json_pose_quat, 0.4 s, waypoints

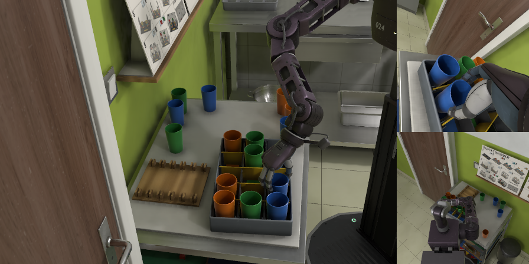R 531 96 103, 0 0 -100, 100 7 0, 47, tips 13 7 105, 20 66 105, 6 68 105, -8 35 47, -18 35 43. Base. Camera 1060 858 934, -31 -75 -58, -90 43 -7
{"arm": {"position": [0.531, 0.096, 0.103], "rotation": [0.002, -0.683, -0.730, 0.001], "gripper": 0.047, "thumb": [0.013, 0.007, 0.105], "index": [0.020, 0.066, 0.105], "middle": [0.006, 0.068, 0.105], "ring": [-0.008, 0.035, 0.047], "little": [-0.018, 0.035, 0.043]}, "base": [0.000, 0.000, 0.000]}

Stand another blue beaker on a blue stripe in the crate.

{"arm": {"position": [0.531, 0.095, 0.095], "rotation": [0.001, -0.683, -0.730, -0.001], "gripper": 0.033, "thumb": [0.014, 0.021, 0.103], "index": [0.019, 0.060, 0.104], "middle": [0.006, 0.061, 0.104]}}
